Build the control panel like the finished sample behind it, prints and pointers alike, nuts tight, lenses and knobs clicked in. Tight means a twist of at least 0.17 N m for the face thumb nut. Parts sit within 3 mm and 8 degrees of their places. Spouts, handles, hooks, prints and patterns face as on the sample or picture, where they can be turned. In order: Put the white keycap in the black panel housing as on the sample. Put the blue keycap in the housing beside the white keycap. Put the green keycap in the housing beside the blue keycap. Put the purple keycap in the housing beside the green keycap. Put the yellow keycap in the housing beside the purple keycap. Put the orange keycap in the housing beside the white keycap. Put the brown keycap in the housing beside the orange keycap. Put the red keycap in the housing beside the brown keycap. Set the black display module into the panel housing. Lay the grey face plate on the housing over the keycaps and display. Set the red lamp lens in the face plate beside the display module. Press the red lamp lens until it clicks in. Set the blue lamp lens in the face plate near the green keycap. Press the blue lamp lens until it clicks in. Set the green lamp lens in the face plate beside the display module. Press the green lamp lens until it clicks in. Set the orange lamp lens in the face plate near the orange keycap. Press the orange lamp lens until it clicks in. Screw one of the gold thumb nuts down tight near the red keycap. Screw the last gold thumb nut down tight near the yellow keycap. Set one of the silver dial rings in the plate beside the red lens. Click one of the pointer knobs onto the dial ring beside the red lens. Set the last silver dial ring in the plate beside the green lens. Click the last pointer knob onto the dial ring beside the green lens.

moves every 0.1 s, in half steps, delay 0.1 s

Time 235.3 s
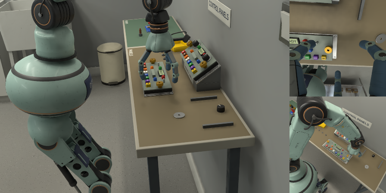C525 R508612525500600500462500408108t500436646i554531647m448530646e459486559

R519500434t500507500i489494500m511494500
R519500436500502500500t500508500i490494500m511494500
R517500436500502500500t500508500i490494498m510494496
R517504436498504500500t500508500i490494494m510494492
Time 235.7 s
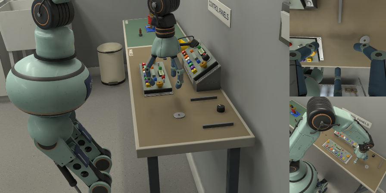C525 R512612511500600501460501408083t500445647i541524646m461523646e463491551

R519512436t500508500i490494491m511494488
R519528436498502500500t500508500i494497494m504497494
R518544438500502500500t500512494i496498494m503498495
R515550446500502500500t500512491i496498495
